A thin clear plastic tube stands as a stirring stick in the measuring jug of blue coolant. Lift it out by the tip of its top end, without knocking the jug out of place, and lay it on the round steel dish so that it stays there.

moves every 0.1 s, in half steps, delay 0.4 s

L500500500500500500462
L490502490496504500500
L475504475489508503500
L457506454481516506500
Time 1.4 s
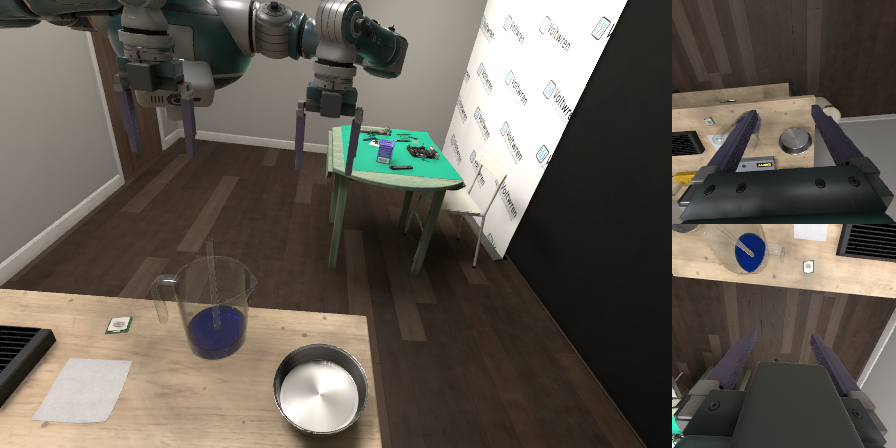C532 R432561388500600500400500498080e378510395 L501564395500600500600500502080e526516443

L441506438476522507500
L430504428471526507500
L427502426468526508500
L428504424467526510500
L427504426467526510500
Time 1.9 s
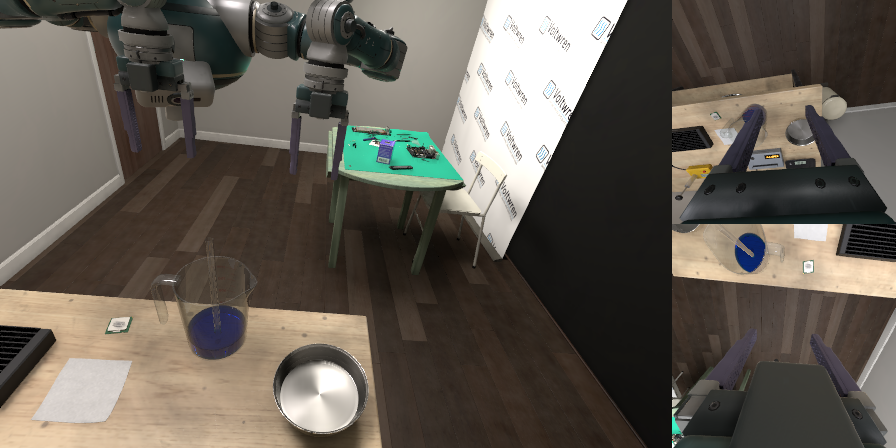C532 R432561388500600500400500498080e378510395 L495564388497600491600502495058e525517440

L427508426467526510500
L427510426467526507500
L435516432468526508500
L444520440473522508500
L461524456478518506500
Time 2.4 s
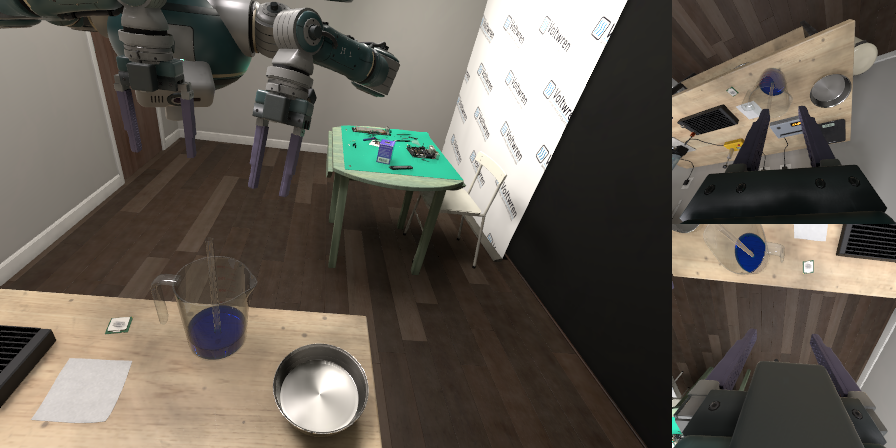C532 R432561388500600500400500498080e378510395 L477565370487594468596504472042e521523431

L473524469485512503500
L488518484490508501500
L497510494
hold
hold
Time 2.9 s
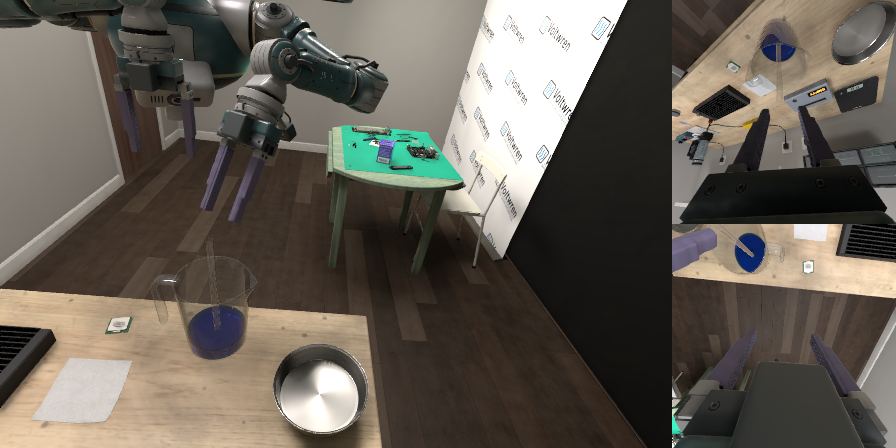C532 R432561388500600500400500498080e378510395 L464570356474584452589501454042e516530425

L499502497
L496516495
L491534491
L486554488
L485562482
L486556483
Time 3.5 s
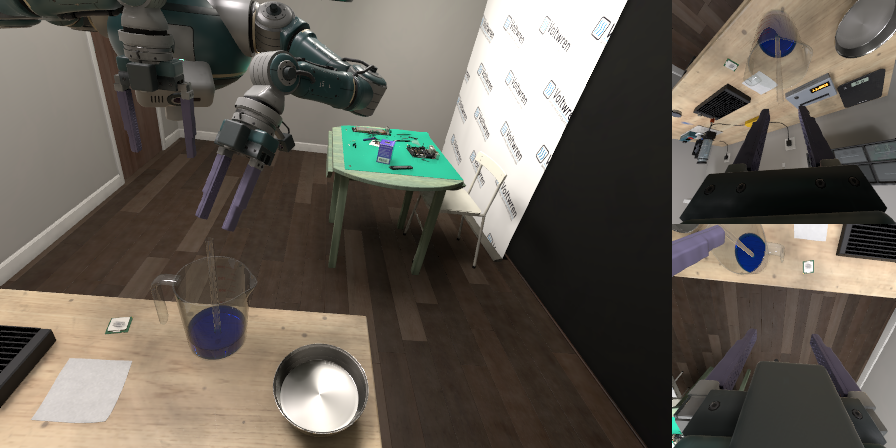C532 R432561388500600500400500498080e378510395 L463572354473582450588500452042e515532425

L492544486
L494530490
L497520494
hold
L500504500
